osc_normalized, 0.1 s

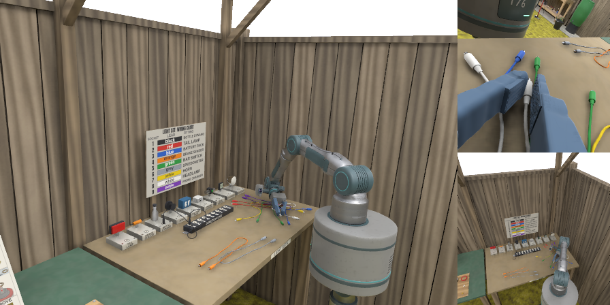R 418 -191 867, -53 77 -36, 79 61 12, 10. Base. Camera -196 1503 1619, 48 -85 -23, -87 -50 5

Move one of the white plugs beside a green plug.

[0.003, -0.004, -0.015, 0.000, -0.002, 0.032, 0.88, 0.000, 0.000, 0.000]
